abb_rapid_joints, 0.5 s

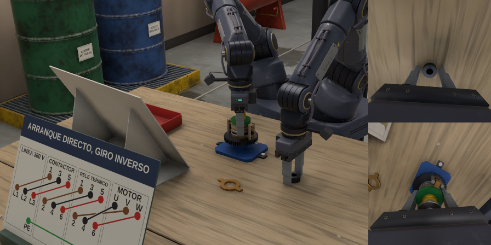R joints -32 58 19 66 -32 75 -77, 466 137 79, 0 0 -100, -70 -71 0, 58. L joints 7 32 -13 92 -15 52 -85, 483 357 13, 0 0 -100, 97 23 0, 50. Torso joints 475. Base. Camera 1456 1233 759, -53 -74 -41, -79 60 -6
T_ROB_R: MoveAbsJ [-32.1,58.3,19.3,66.3,-31.7,75.0,-77.4], vmax, fine, tool0;
T_ROB_R: g_MoveTo 57.6;
T_ROB_L: MoveAbsJ [6.5,31.6,-13.3,91.7,-15.3,52.0,-85.4], vmax, fine, tool0;
T_ROB_L: g_MoveTo 49.6;
Set_torso [475.0];
Set_base [0.0,0.0,0.0];

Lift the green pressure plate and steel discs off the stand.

T_ROB_R: MoveAbsJ [-32.6,56.6,19.8,65.0,-31.1,77.8,-78.0], vmax, fine, tool0;
T_ROB_R: g_MoveTo 45.0;
T_ROB_L: MoveAbsJ [6.5,31.5,-13.3,91.8,-15.3,52.0,-85.3], vmax, fine, tool0;
Set_base [0.0,-0.1,0.0];
